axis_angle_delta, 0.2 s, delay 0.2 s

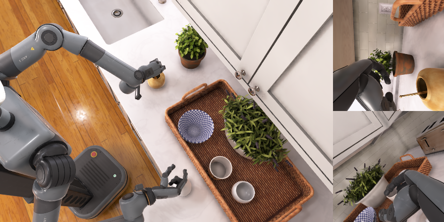R 353 -504 206, 92 29 -26, 28 -96 -4, 19, tips 17 21 124, 26 69 125, 6 44 75, -13 40 67. L 669 -66 147, 58 54 -61, -79 55 -27, 8, tips 18 -29 107, 25 -64 109, 6 -44 75, -13 -41 66. Camera 197 -571 1172, 30 26 -92, 68 -74 1

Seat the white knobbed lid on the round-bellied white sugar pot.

right position: -1.8 -2.3 -5.3; rotation: 0.13 0.94 -0.31 12.1; gripper: 1.6; thumb: 0.0 0.3 0.0; index: 0.1 0.0 0.0; middle: 0.0 0.0 0.0; ring: 0.0 0.0 0.0
left position: 0.0 0.0 0.0; gripper: 0.9; thumb: 0.0 0.1 0.1; index: 0.0 0.0 0.0; middle: 0.0 0.0 0.0; ring: 0.0 0.0 0.0
